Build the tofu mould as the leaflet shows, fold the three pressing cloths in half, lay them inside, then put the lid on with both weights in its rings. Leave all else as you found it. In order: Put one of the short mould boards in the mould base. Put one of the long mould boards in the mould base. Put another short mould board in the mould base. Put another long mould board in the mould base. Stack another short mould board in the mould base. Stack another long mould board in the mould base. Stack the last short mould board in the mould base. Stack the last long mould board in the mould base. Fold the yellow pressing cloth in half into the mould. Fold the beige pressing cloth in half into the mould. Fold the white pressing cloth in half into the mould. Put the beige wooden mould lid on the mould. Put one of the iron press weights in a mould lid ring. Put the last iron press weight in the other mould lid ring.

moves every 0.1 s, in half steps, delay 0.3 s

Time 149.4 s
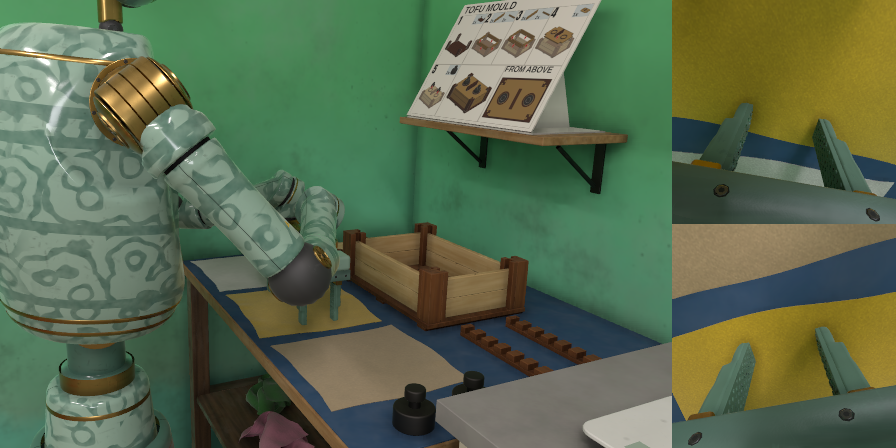C514 R495621544501600499407501463054e487574473 L475621592501600501408501461054e406583608

hold
hold
R497504501500500500491 L500504500500500500492
hold
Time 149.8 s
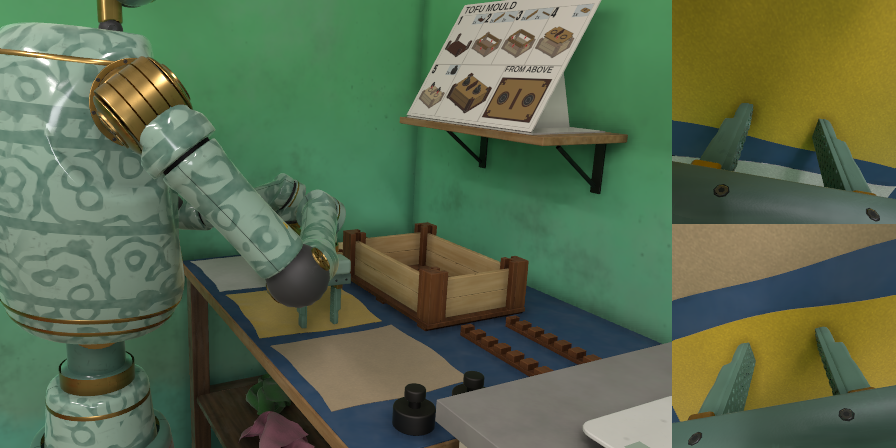C514 R496623544500600500407500463054e486575473 L475623592500600501408500460054e406583608

hold
hold
hold
R500504500499500502494 L498504499500500500492
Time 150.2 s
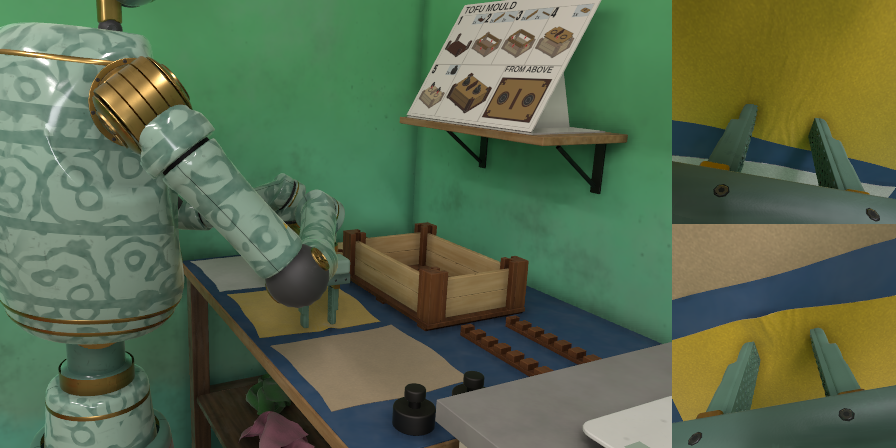C514 R495623544501600500407500463045e486575473 L475623592500600501408500460047e406583608

hold
hold
R498504499502500501493 L500504500500500500493
hold
hold
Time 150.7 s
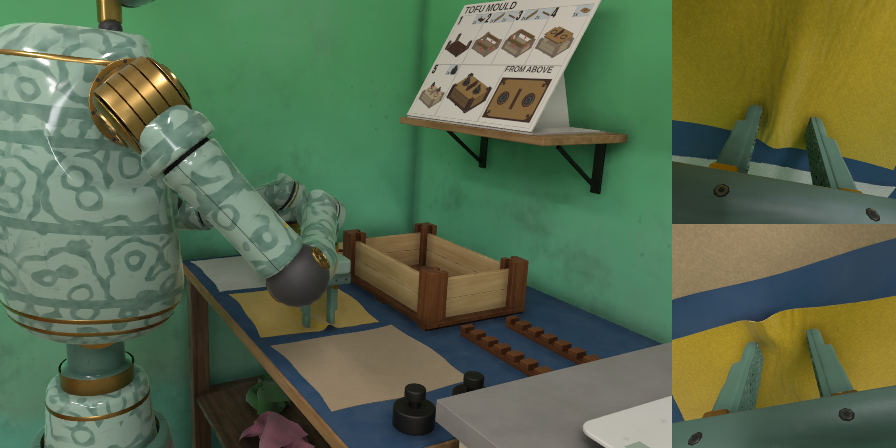C514 R495623544500600499407500463039e486575473 L475623592500600501408500460040e406583608

hold
R498504499500500500493 L500504500500500500493
hold
hold
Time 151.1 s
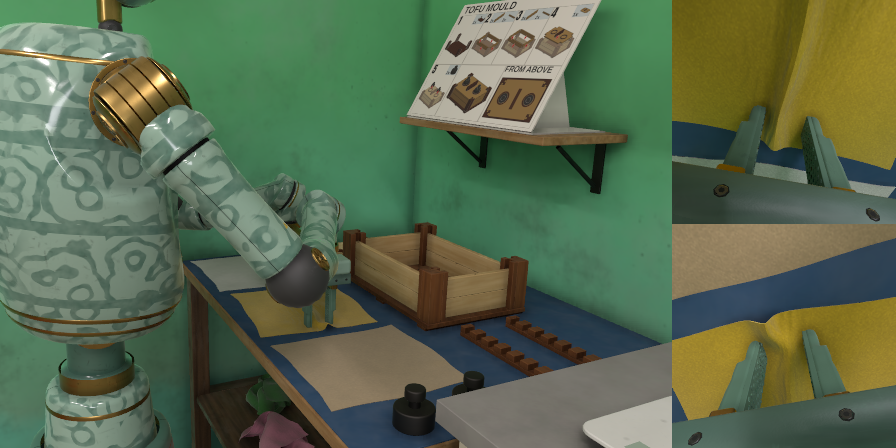C514 R496623544500600500407500463033e486575473 L475623592500600501408500460033e406583608

hold
R498504499499500502492 L500504500500500500492
hold
hold
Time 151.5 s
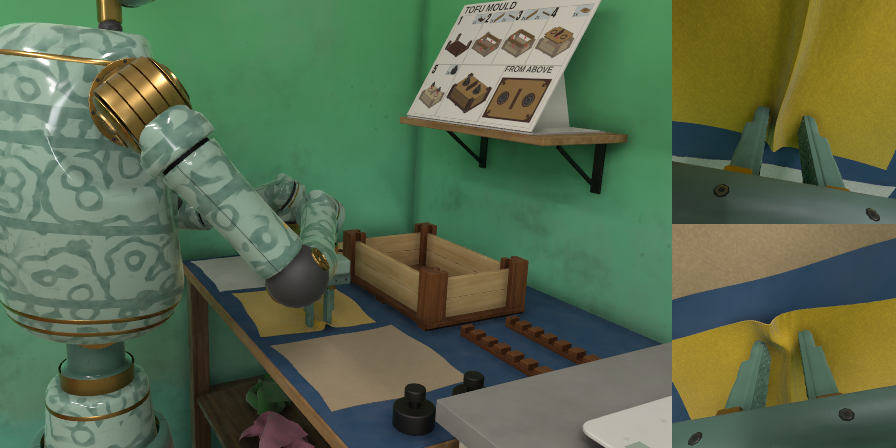C514 R495623544500600500407501463026e486575473 L475623592500600501408500461027e406583608

hold
R498504499500500500493 L500504500500500500492
hold
hold
hold
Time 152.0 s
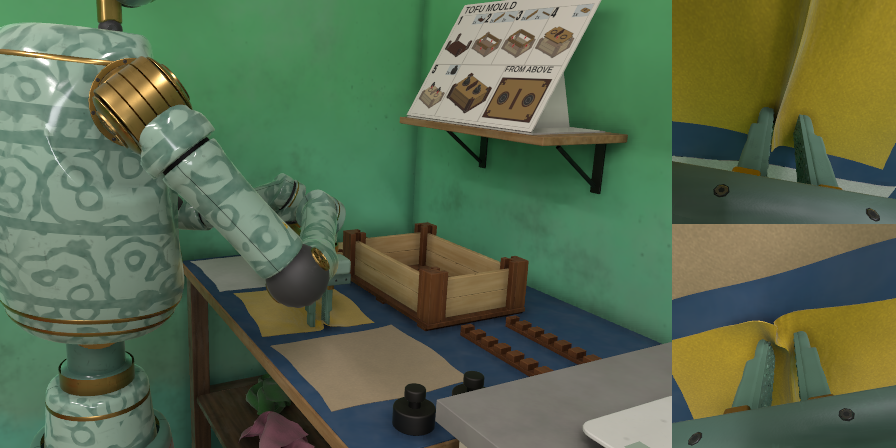C514 R495623544500600500407500463012e486575473 L475623592500600501408500461013e406583608

R498504499499500502495 L498504499500500500496
hold
hold
R498504499500500500500
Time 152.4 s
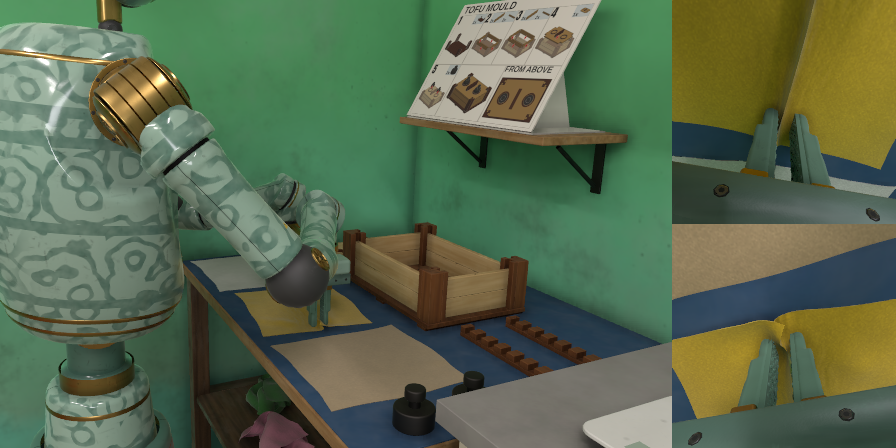C514 R495623544500600500407500463006e486575473 L475623592500600502408501461008e406583608

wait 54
R500496500501500498500 L498496499498498499500
R500488500502500496500 L500486500499498497500
R500474500503500495495 L501472503501500494495
R501464498502500492500 L501460503502500492493
R503456499503500490500 L499456502504500493500
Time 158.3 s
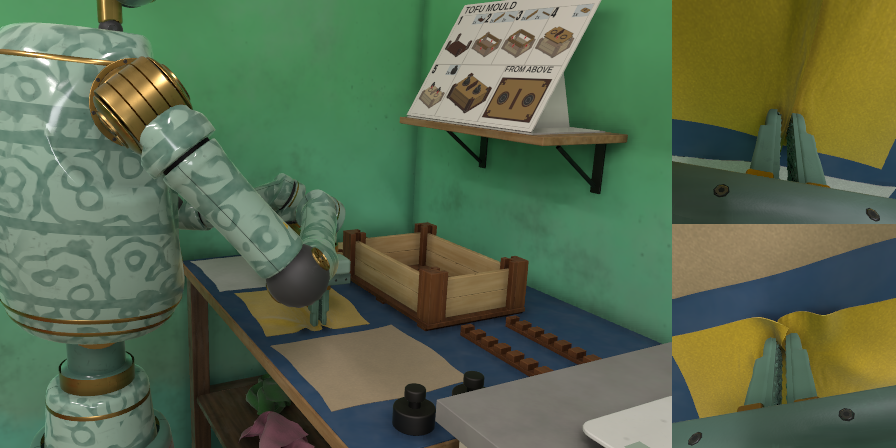C514 R495622544501600500407501463005e486575473 L475622591500600501408501460007e406583608

R504456502503500490500 L502454501504498491500
R505452503506498487500 L502452501506498487500
R507446504508496484500e513488497 L500448500506496483500e498480535
R505444503507496481500e513488497 L500444500507496481500e499476538
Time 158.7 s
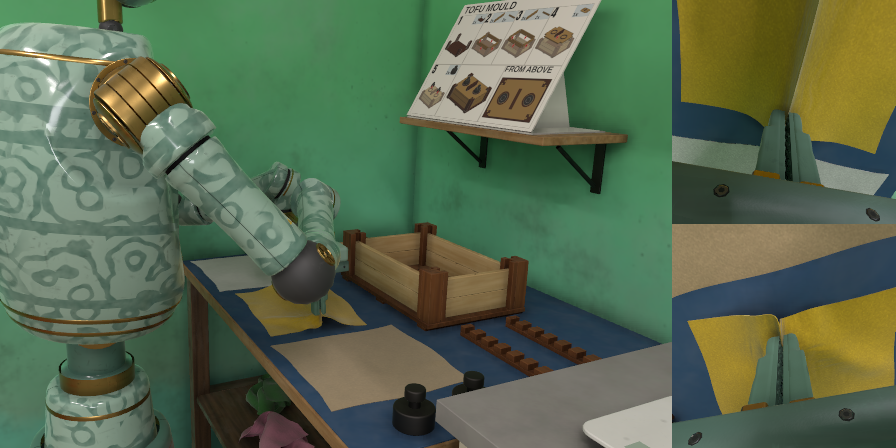C514 R496615544507600502407507463002e489572472 L475614592506600503408507460002e406581611

R507444504507496481500 L502444501509496482500e504472538
R508446502507496481500 L502446501509496482500e508470538
R508446502507496481500 L500446500509496482500e507472535
R505456503507496486500 L499454502505498485500e507478526
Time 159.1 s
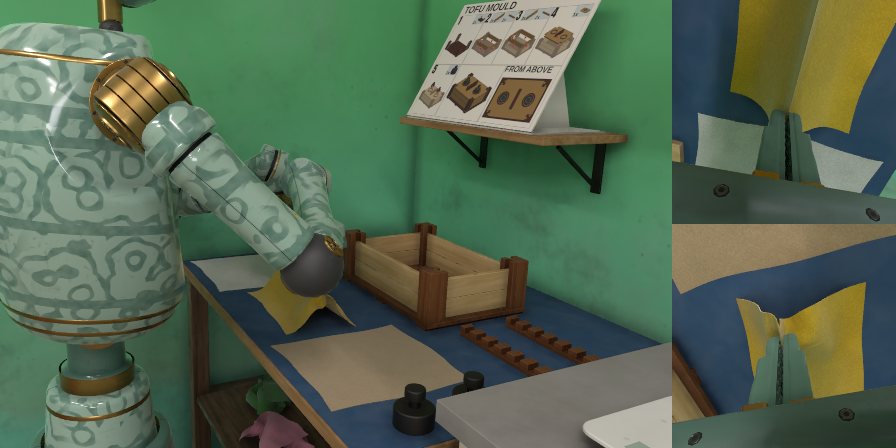C514 R497605545517598507410518461002e491570472 L476605592516598508411518459002e406578616

R504466502505498489500 L499466502505498489500e507480521
R502482501 L500484500
L500494500
hold
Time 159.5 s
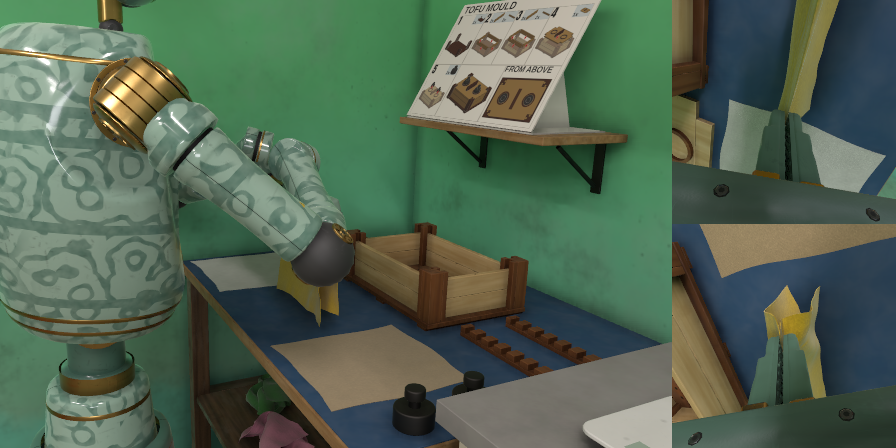C514 R498594546529595513414531460002e495566472 L476594592528595514415532458002e407573623

R500500500501500498500
hold
hold
hold
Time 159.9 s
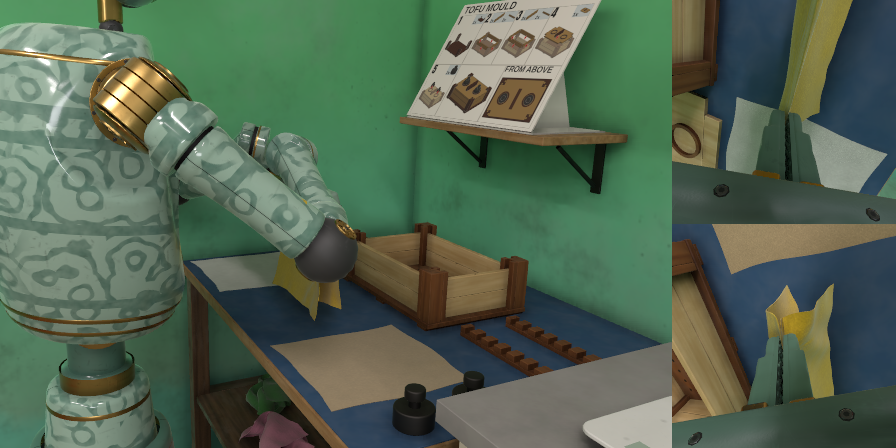C514 R499592546531594514415534460002e496565472 L476592592530594515416534458002e408571625

hold
hold
hold
hold
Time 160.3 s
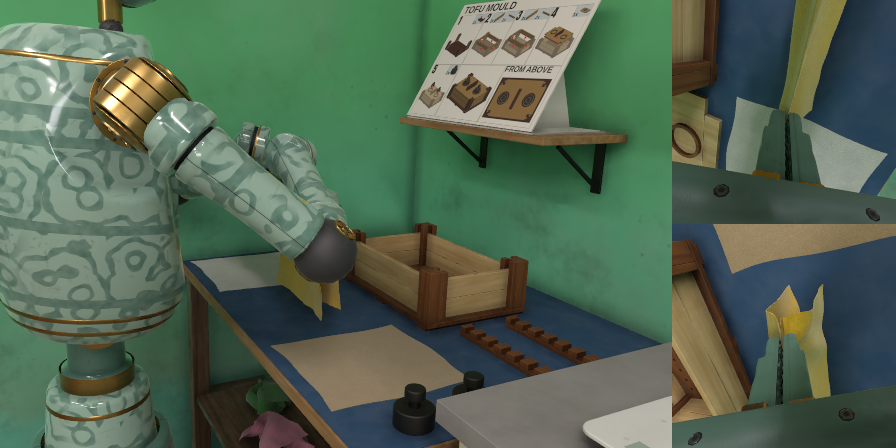C514 R499592546531594514415535460002e496565472 L476592592530594515416534458002e408571625

hold
hold
hold
hold
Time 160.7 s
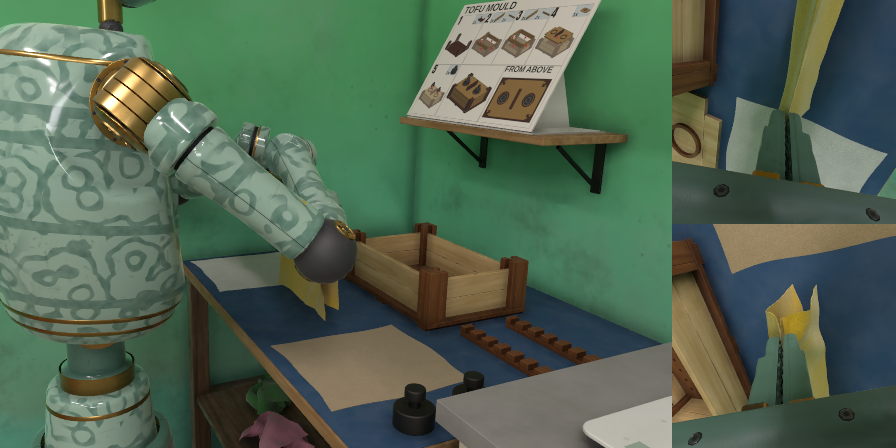C514 R499592546531594514415535460002e496565472 L476592592530594515416534458002e408571625

hold
hold
hold
hold
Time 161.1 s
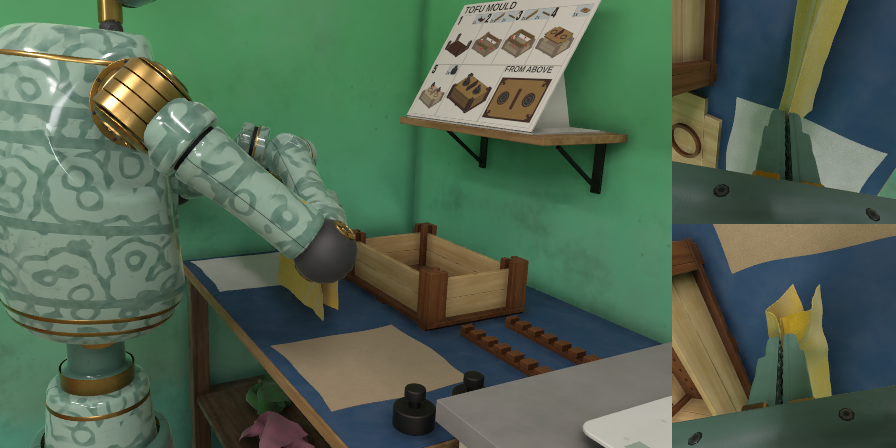C514 R499592546531594514415535460002e496565472 L476592592530594515416534458002e408571625

hold
hold
hold
hold
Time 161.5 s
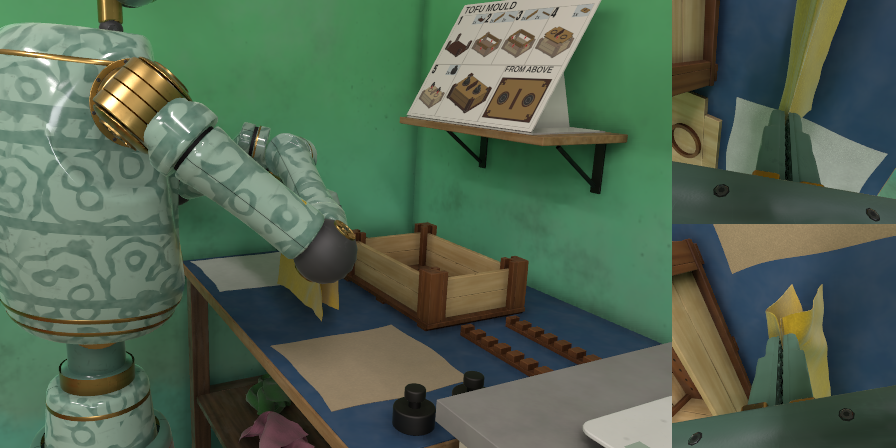C514 R499592546531594514415535460002e496565472 L476592592530594515416534458002e408571625

hold
hold
R504506502 L504506502
R509512504 L509512504
R515520505498500499500 L516520508501500498500
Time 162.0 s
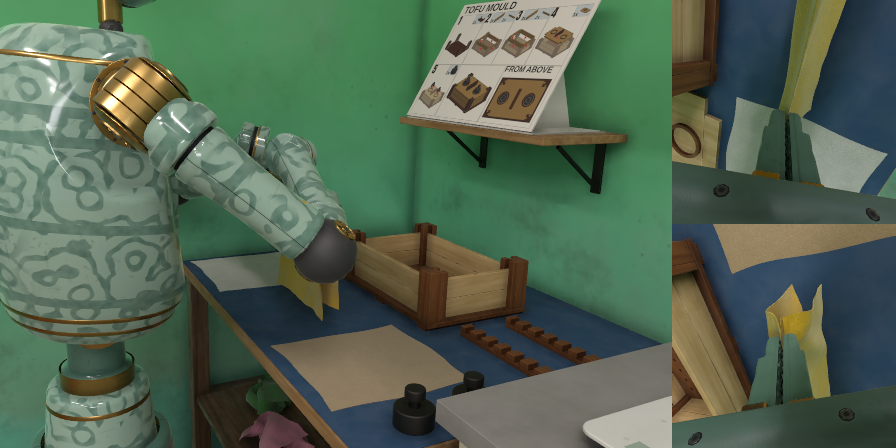C514 R499592546531594514415535460002e496565472 L476592592530594515416534458002e408571625

R521526508 L522526509
R523528512 L526526511
R525524512501498498500 L527524513502500496500
R527522513502498496500 L527522513
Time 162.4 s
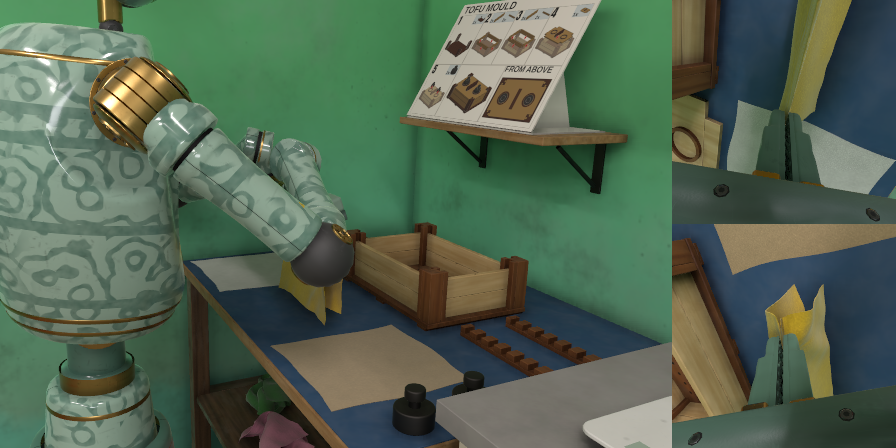C514 R501595547531594513415534460002e494567472 L478595593530594515416534458002e407573623

R530522512502500496500 L527522513502502496500
R530520512 L529520514
R529520514504500497500 L529522514502500496500
R529520514 L529520514
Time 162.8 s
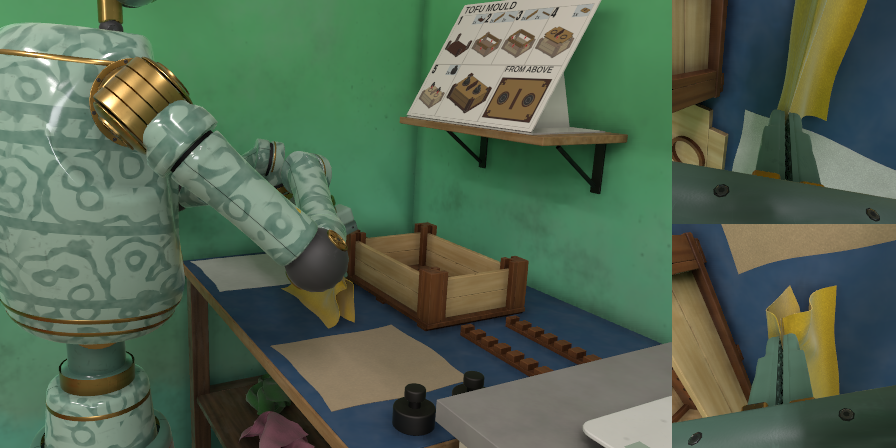C514 R507601550532594514416535459002e493569472 L484600596532594516416535458002e407575621

R529522514502500496500 L529520514502500496500
R529522514 L529522514502500496500
R527524513502500496500 L527524513502500496500
R526524511 L525524512
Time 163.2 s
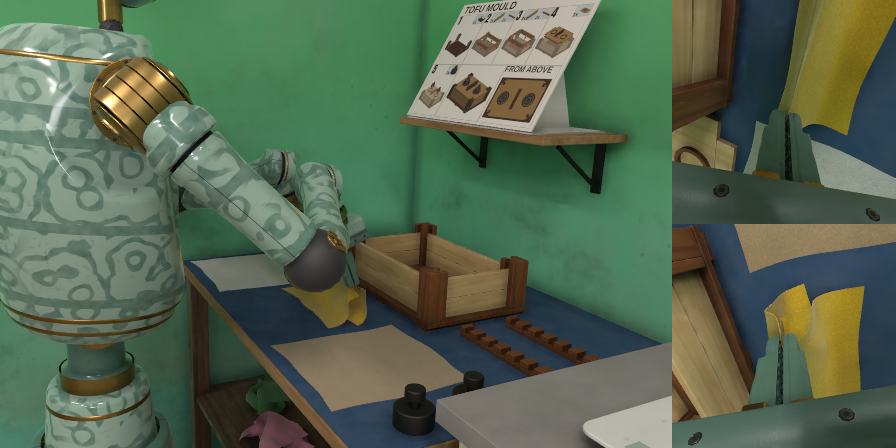C514 R513605552533593515416537460002e492569473 L490605599533593517417537459002e409575620

R526524511502500496500 L526524511502500496500
R527524513 L527524513
R527526513 L527524513
R525526512501500498500 L527526513501500498500
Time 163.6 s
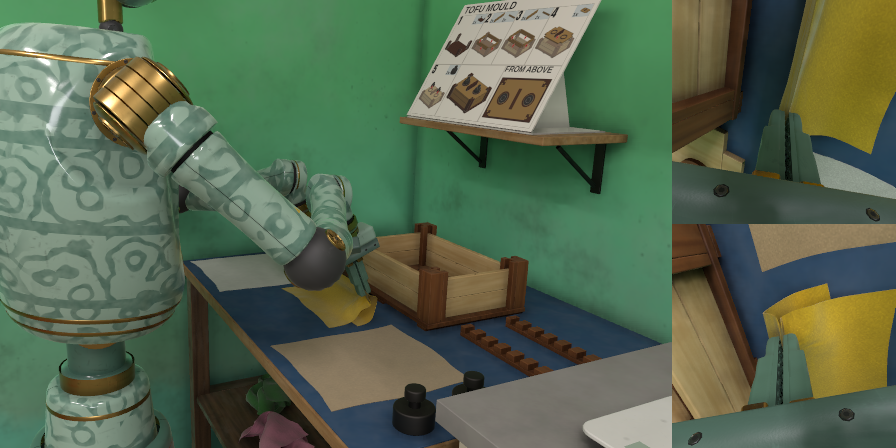C514 R519610555535592515417538460002e492569475 L496610602534592517417538459002e411574619

R524524510502500496500 L525524512502500496500
R521518508 L520518510
R514512507 L514512507
R507506504 L507506504501500498500
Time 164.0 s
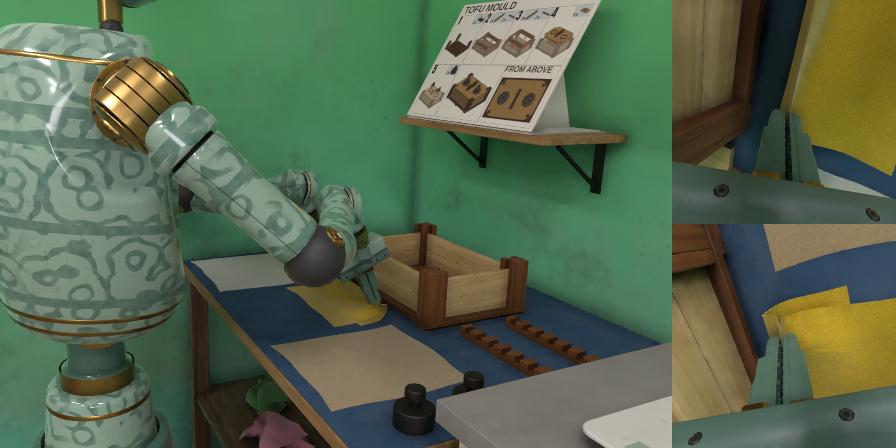C514 R525617558537592516417540461002e492569478 L502616605536592518418540459002e414574617

L502502501
hold
hold
hold
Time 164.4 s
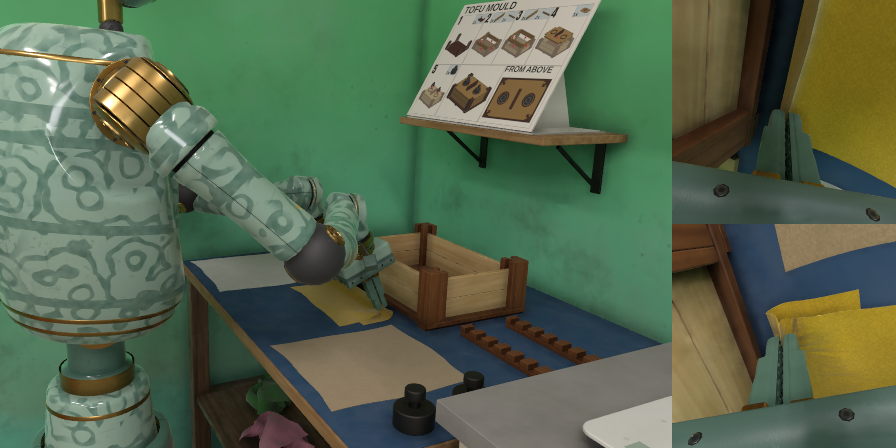C514 R527619559537591516417540461002e492569479 L505618606537591519418541460002e415574617

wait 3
R501488498501500498500 L500488500501500498500
R502476496503500495500 L501474498502500496500
R504460497504500493500 L502458496503500495500
R504448497504500493500 L502448496504500493500
R506440496504500491500 L506442496504500491500
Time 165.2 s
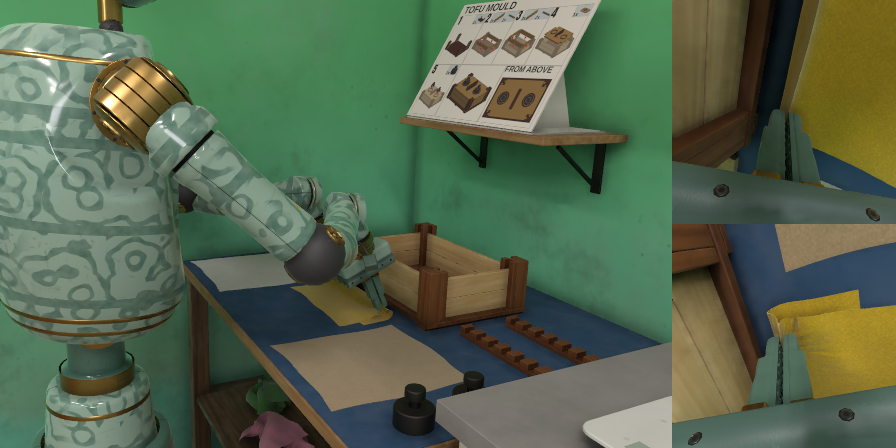C514 R527618559537591517418541461002e492569479 L504617606537591519418542460002e415574617

R509440495504500491500 L510442494504500491500
R515440492504500491500 L515440492504500491500
R520438492505500489500 L520436492504500491500
R521436490505500489500 L521436490505500489500
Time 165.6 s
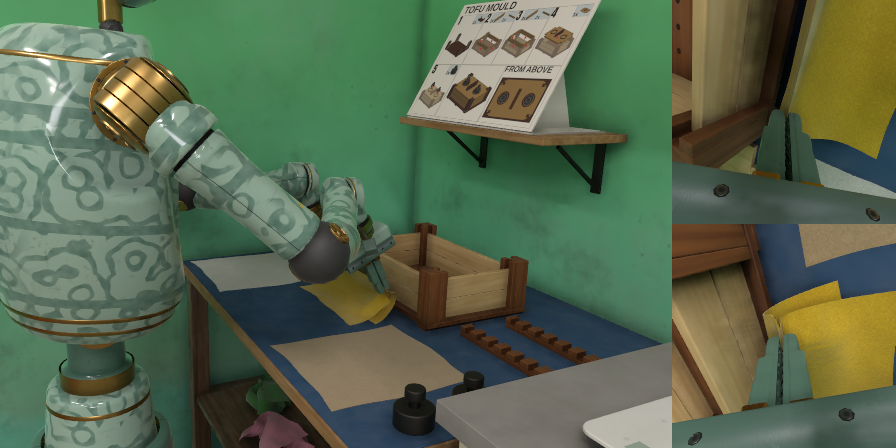C514 R528606558543588520420547462002e494566476 L505606605542588521421547461002e416572618

R521434490505500489500 L521434490505500489500
R521436490505500489500 L521436490507500490500
R521436493505500489500 L523436494505500489500
R530442499504500488500 L530442499505500489500
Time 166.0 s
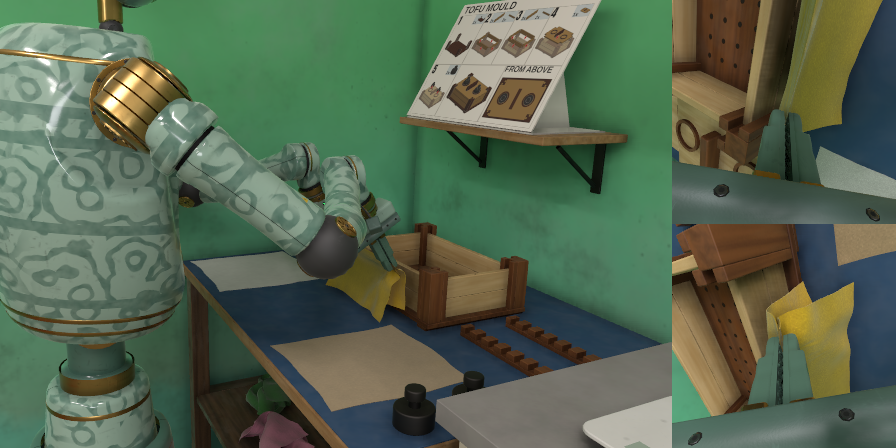C514 R532593556549584523424554464002e497563473 L509593603548584524424554463002e420570618

R536448509504502488500 L536448509506500487500
R543454517506502487500 L543454517506500487500
R547456521506500487500 L547458521506500487500
R551464523505500489500 L550462525505500489500
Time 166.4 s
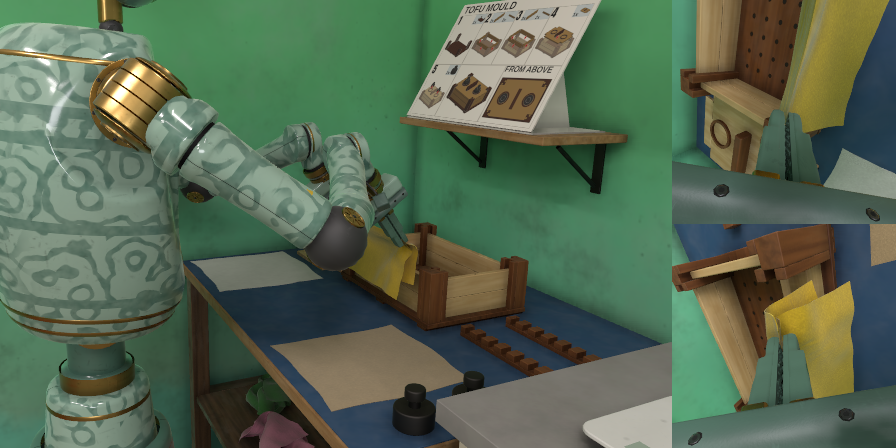C514 R538581556556579526429561466002e500559474 L515580602554579527429561465002e426566617

R550472525505500489500 L550472525505500489500
R552486526505500489500 L552486526505500489500
R554498527504498491500 L554498527504500491500
R556502527504498491500 L556504526504500491500
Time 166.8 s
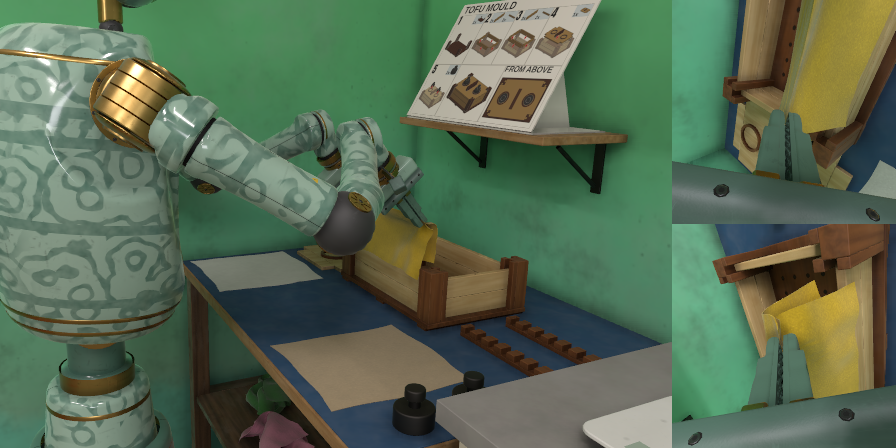C514 R548573560561574528433567469002e503554477 L525572607560574530434567468002e431560617

R555504525504500491500 L555506525504500491500
R551508523504500493500 L550510525504500493500
R545514522504500493500 L545514522504502493500
R538522519504500493500 L538522519504502493500
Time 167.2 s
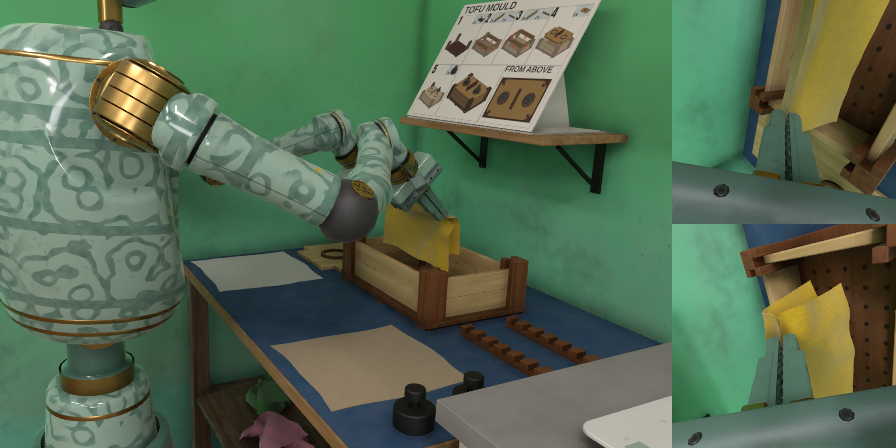C514 R558572565565570530437572470002e503552481 L535572612564570532437572469002e434557617

R532528516503500495500 L534526517
R530530515503500495500 L530530515503500495500
R530530515503500495500 L529532514503500495500
R530532515503500495500 L529532514503500495500
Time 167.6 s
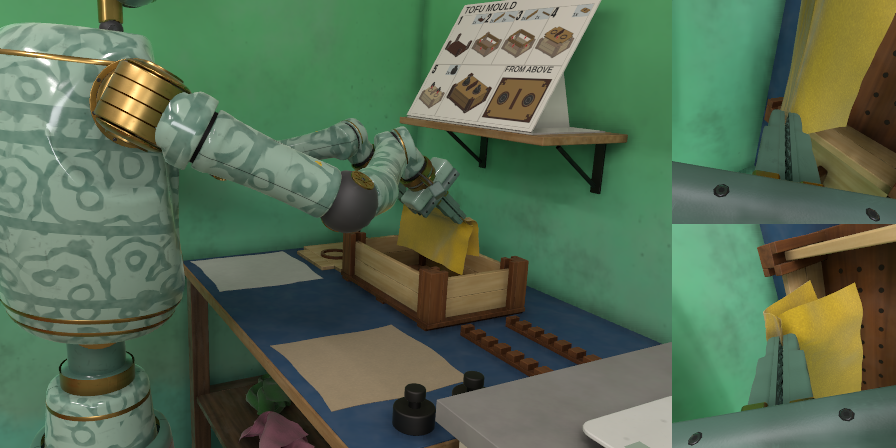C514 R568576570569566532441576472002e503550487 L546575617568565534441576471002e439553614

R529530514503500495500 L530530512502500496500
R523526512 L523526512502500496500
R516518508 L517520506
R507508504501500498500 L507510504501500498500
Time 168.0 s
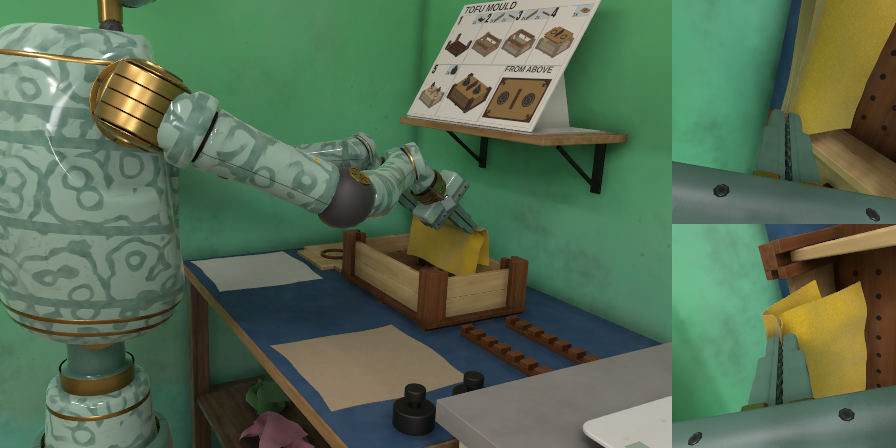C514 R574581573570563532443578473002e502549491 L551581620569563535443578472002e441552611

L502502501
hold
hold
hold
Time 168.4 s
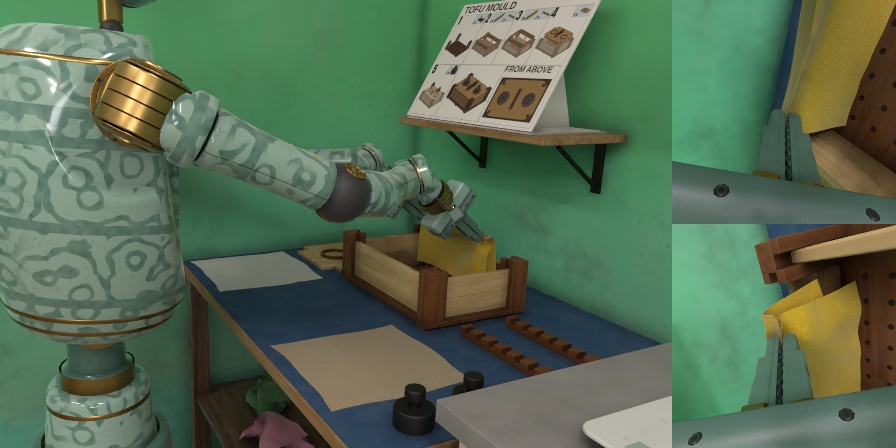C514 R578585574572561533444579474002e501548495 L555585622571562535445579473002e444550608

hold
L498498499
hold
L498498499
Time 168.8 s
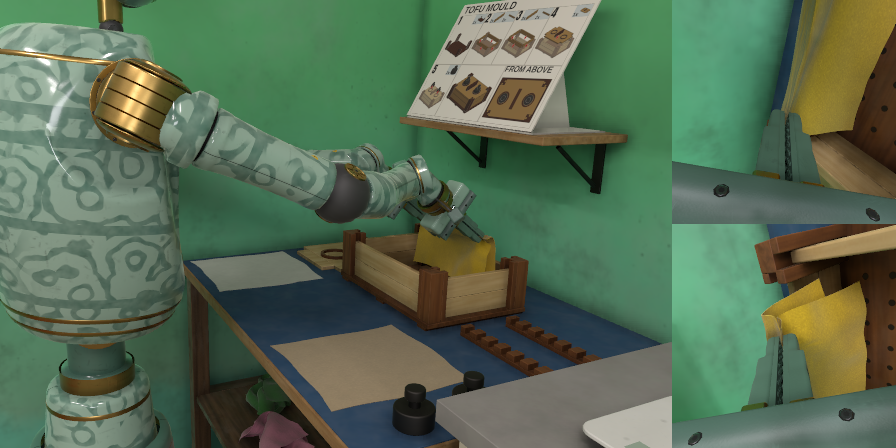C514 R578585574572561533444579474002e501549495 L555585622571562535445579473002e444550608

hold
hold
hold
hold
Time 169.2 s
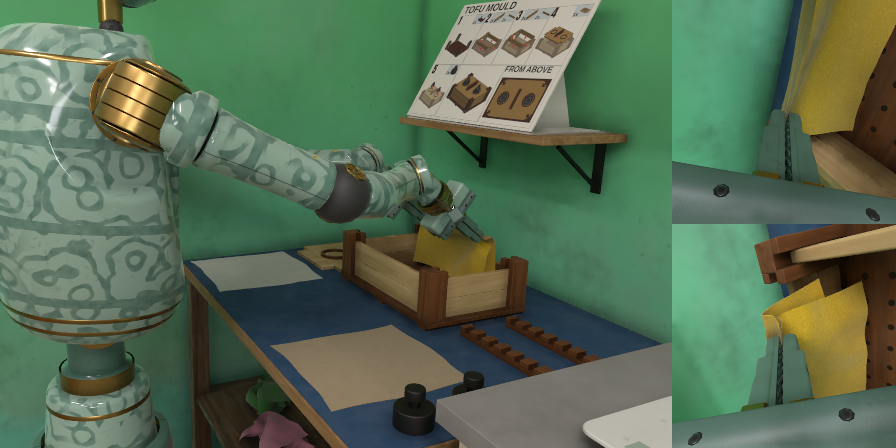C514 R578585574572561533444579474002e501549495 L555585622570562535445579473002e444550608

hold
hold
hold
hold
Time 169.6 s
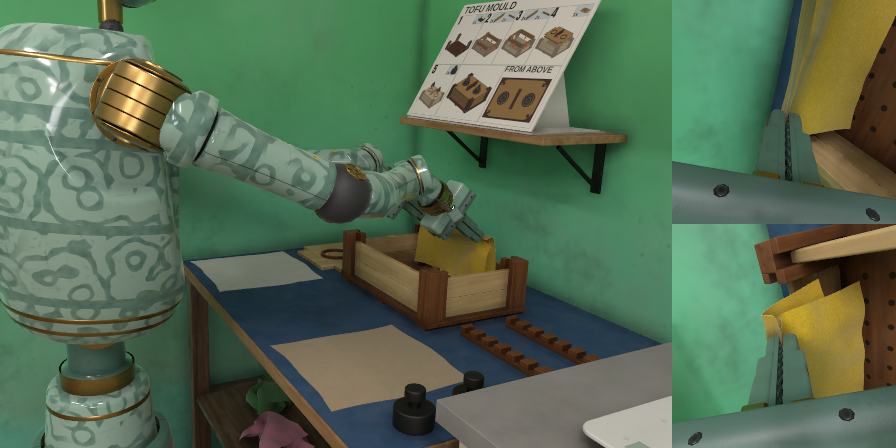C514 R578585574572561533444579474002e501549495 L555585622570562535445579473002e444550608

hold
R500500500
R502506501 L500504500
R502514501 L502512501
R504522502499500502500 L505522503
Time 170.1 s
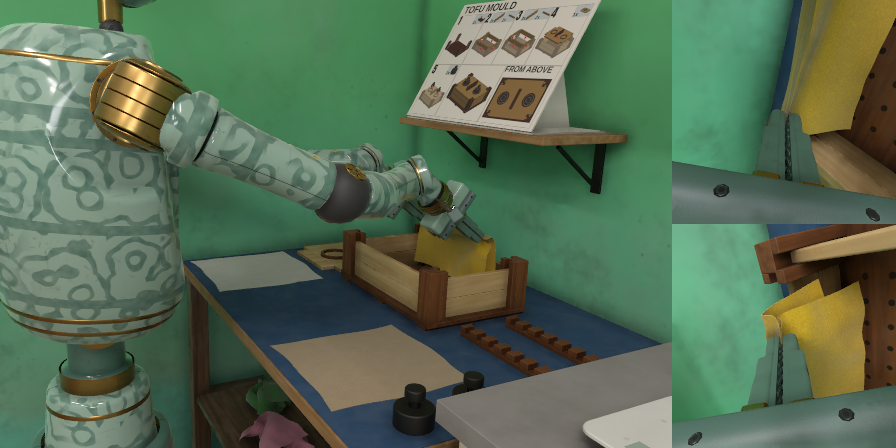C514 R578585574572561533444579474002e501549495 L555585622570562535445579473002e444550608

R506528501500500504500 L506528501497500501500
R498528499499498506500 L497528496496500504500
R487528494496498509500 L486526493496502509500
R477524488494500513500 L476524490494500513500
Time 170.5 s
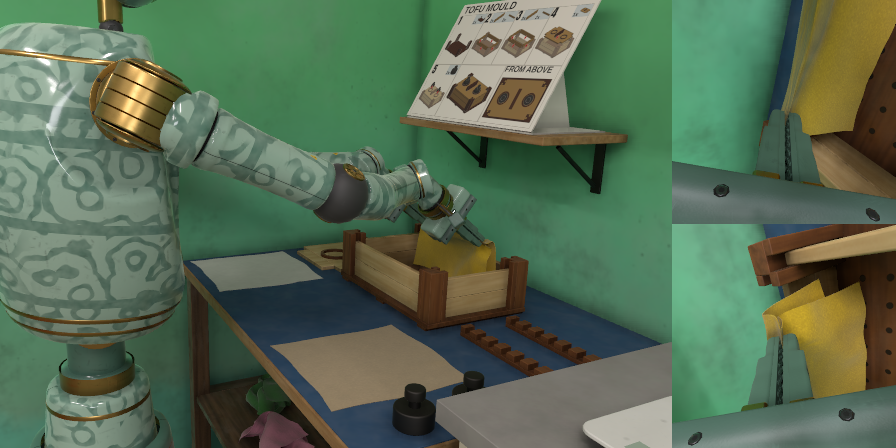C514 R579588575571562533444579474002e500549496 L556588622570562535445579473002e445550607

R471522486493500514500 L472522488493500514500
R470522485492500516500 L471522486492500516500
R470522485492500516500 L470522485494500517500
R471520486492502516500 L470522485492500516500
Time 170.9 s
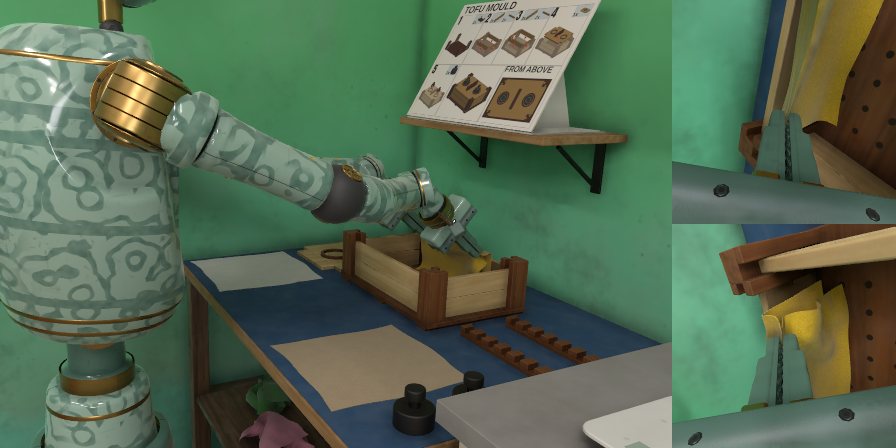C514 R577594574567567532439574471002e499550497 L554593621567567533440575471002e445551606

R471520486493500514500 L470522488493500514500
R471522486493500514500 L470522488493500514500
R470524485493500514500 L471522486493500514500
R470522485493500514500 L471520486493500514500
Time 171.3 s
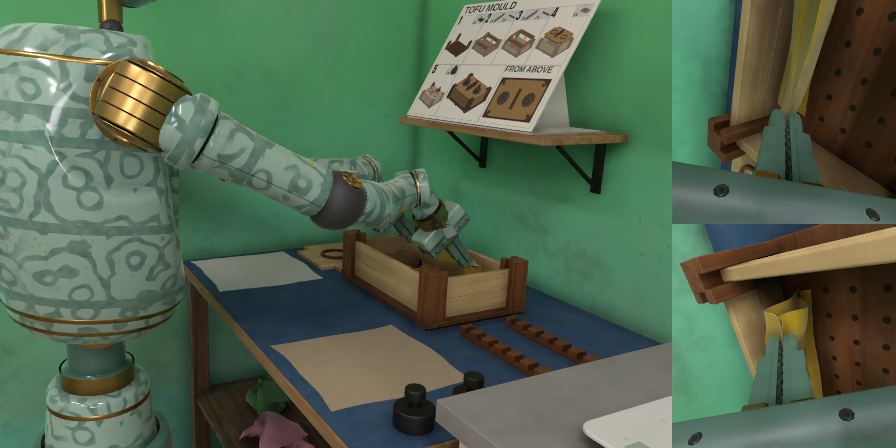C514 R570599571558577527430564468002e499552495 L547599617558576528431565466002e443554607

R471520486494500513500 L470520488494500513500
R471518486495500511500 L469520487495500511500
R471518486496500509500e502506487 L471518486496500509500
R475514488496500507500 L477514488496500507500
